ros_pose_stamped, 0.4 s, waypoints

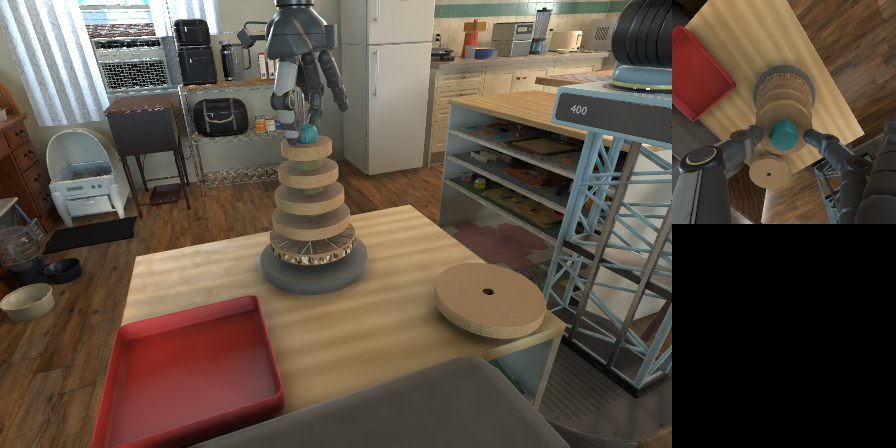R 753 -146 283, 0 1 -100, -69 -72 -1, 54, tips 0 -40 176, 30 125 157, 0 37 178, -30 125 157. Base. Camera 962 481 431, -34 -82 -46, -91 40 -3
pose: {position: {x: 0.7530, y: -0.1457, z: 0.2833}, orientation: {x: -0.928, y: 0.373, z: 0.000, w: 0.003}}
gripper: {position: 0.0537}
thumb: {thumb_x: 0.0000, thumb_y: -0.0401, thumb_z: 0.1762}
index: {index_x: 0.0303, index_y: 0.1247, index_z: 0.1568}
middle: {middle_x: 0.0000, middle_y: 0.0369, middle_z: 0.1780}
ring: {ring_x: -0.0303, ring_y: 0.1247, ring_z: 0.1568}
base: {forward: 0.0000, left: 0.0000, turn_left: 0.000}

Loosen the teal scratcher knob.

pose: {position: {x: 0.7515, y: -0.1434, z: 0.2809}, orientation: {x: -0.928, y: 0.373, z: 0.000, w: 0.003}}
gripper: {position: 0.0313}
thumb: {thumb_x: 0.0000, thumb_y: -0.0269, thumb_z: 0.1758}
index: {index_x: 0.0303, index_y: 0.1249, index_z: 0.1566}
middle: {middle_x: 0.0000, middle_y: 0.0250, middle_z: 0.1780}
ring: {ring_x: -0.0303, ring_y: 0.1249, ring_z: 0.1566}
base: {forward: 0.0003, left: 0.0000, turn_left: 0.000}
